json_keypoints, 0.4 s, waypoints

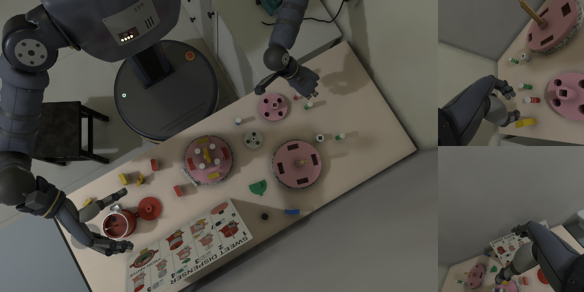R 517 -247 461, 30 79 -54, 87 -45 -18, 96, tips 15 -12 123, 21 106 124, 4 106 125, -13 107 122, -28 104 102. L 430 380 107, -10 36 -93, -96 -28 -1, 31, tips 15 -23 125, 24 -69 125, 6 -70 125, -10 -40 66, -21 -39 60. Camera 571 -38 1201, -11 7 -99, 53 85 0
{"right": {"points": [481.4, -341.3, 526.0, 466.6, -220.6, 471.5, 567.9, -273.2, 450.9], "thumb": [14.9, -12.0, 123.1], "index": [21.1, 105.6, 124.2], "middle": [3.9, 106.3, 125.3], "ring": [-12.6, 106.7, 121.6], "little": [-28.1, 104.3, 102.2]}, "left": {"points": [442.4, 336.8, 218.2, 405.8, 372.4, 106.7, 455.0, 387.1, 107.0], "thumb": [14.9, -23.4, 124.6], "index": [23.5, -69.5, 125.1], "middle": [6.0, -70.1, 125.5], "ring": [-9.9, -40.3, 66.0], "little": [-21.4, -38.9, 59.9]}}

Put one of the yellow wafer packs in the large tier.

{"right": {"points": [481.4, -341.2, 525.9, 466.6, -220.5, 471.4, 567.9, -273.1, 450.8]}, "left": {"points": [391.4, 353.0, 196.7, 360.1, 411.8, 93.6, 411.5, 416.7, 93.7], "thumb": [15.4, -23.2, 124.2], "index": [23.6, -69.6, 125.1], "middle": [5.9, -70.1, 124.7], "ring": [-10.0, -40.3, 66.1], "little": [-21.2, -38.9, 60.0]}}
